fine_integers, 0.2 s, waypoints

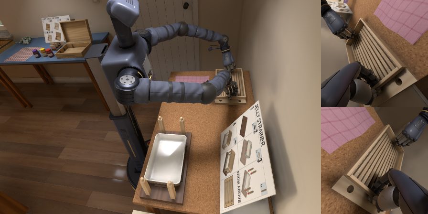R 572 118 34, 26 -26 -93, 20 96 -21, 3, tips 15 37 124, 21 55 126, 5 56 125, -13 55 122, -28 51 109. L 617 419 35, 32 17 -93, 8 98 20, 4, tips 16 -37 124, 22 -56 126, 4 -57 125, -13 -56 122, -28 -53 110. Base. Camera 327 -847 917, -16 71 -68, 98 6 -16
57185,11836,3369,2521,28263,-3458,348,1526,3697,12436,2069,5515,12554,460,5574,12494,-1258,5486,12243,-2783,5090,10901,61671,41937,3460,1618,28086,2695,377,1601,-3743,12369,2181,-5591,12559,433,-5650,12530,-1273,-5580,12166,-2792,-5269,10960,0,0,0

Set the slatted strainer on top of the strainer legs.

57198,11636,10169,2469,28302,-3485,0,1717,5645,11662,2007,4349,12106,477,5061,12244,-1217,5020,12076,-2767,5136,10897,61659,42137,10260,1574,28068,2733,0,1750,-5403,11710,2033,-4516,12139,418,-5124,12280,-1224,-5353,12071,-2786,-5307,10959,25,-1,-2
